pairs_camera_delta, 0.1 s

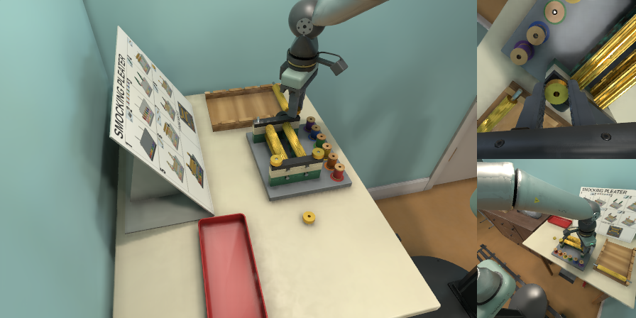R 142 -126 839, 1 70 71, -51 61 -60, 24. Camera 612, -1 -71 -71

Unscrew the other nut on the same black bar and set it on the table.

position x=+2 y=-8 z=-16 rotation rx=+0.1 ry=+3.7 rz=+3.7 grip=-24
